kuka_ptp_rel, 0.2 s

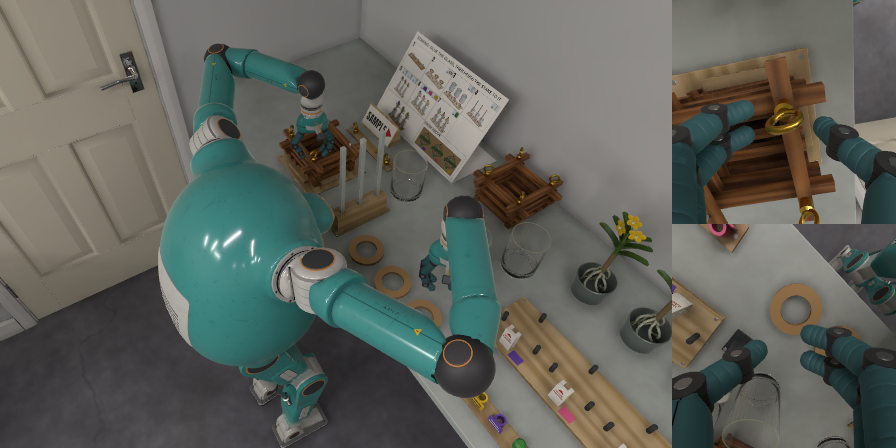R joints 95 102 -68 134 112 -89 -80, 305 -313 206, -1 -1 -100, -70 71 0, 25, tips 0 -22 146, 12 21 147, -12 20 146. L joints 61 84 -38 136 -82 96 -126, 312 267 137, -1 0 -100, -97 24 1, 46, tips 0 32 146, 12 -31 146, -12 -31 147. Torso joints 475. Base. Camera -232 -705 1178, 34 53 -78, 85 -53 1

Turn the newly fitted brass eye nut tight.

R: GRIP(25.2)
L: PTP_REL {A1 0.01, A2 0.72, A3 -0.21, A4 0.48, A5 0.25, A6 -0.71, A7 23.92}
L: GRIP(46.5)
